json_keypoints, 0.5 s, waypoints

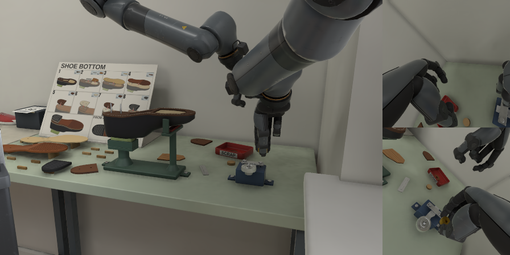R 465 -47 103, 1 -1 -100, 72 69 0, 13, tips 16 33 123, 25 62 125, 6 62 124, -13 42 57. L 541 68 176, 0 0 -100, -100 5 0, 26, tips 17 -17 108, 27 -75 109, 6 -43 75, -13 -40 66. Camera -98 -533 338, 57 78 -25, 81 -59 1
{"right": {"points": [464.7, -45.6, 223.4, 453.6, -58.4, 103.5, 477.2, -35.8, 103.3], "thumb": [16.1, 32.7, 123.3], "index": [24.9, 62.2, 124.5], "middle": [5.6, 61.6, 124.4], "ring": [-13.5, 42.2, 57.0]}, "left": {"points": [541.2, 68.6, 296.0, 518.0, 69.5, 176.1, 563.7, 67.2, 175.9], "thumb": [17.3, -16.9, 107.7], "index": [26.5, -75.1, 109.3], "middle": [5.6, -43.3, 74.8], "ring": [-13.1, -40.5, 66.3]}}

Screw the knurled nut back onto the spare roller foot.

{"right": {"points": [439.5, -31.5, 222.7, 433.8, -40.9, 102.8, 445.8, -24.9, 102.6], "thumb": [18.6, 51.5, 117.2], "index": [24.0, 51.7, 121.5], "middle": [5.6, 53.9, 121.6], "ring": [-13.3, 41.4, 57.5]}, "left": {"points": [541.2, 68.8, 295.9, 517.7, 69.6, 176.0, 563.9, 67.3, 175.9], "thumb": [16.6, -17.0, 107.6], "index": [26.0, -75.2, 109.3], "middle": [5.6, -43.3, 74.9], "ring": [-13.3, -40.5, 65.8]}}
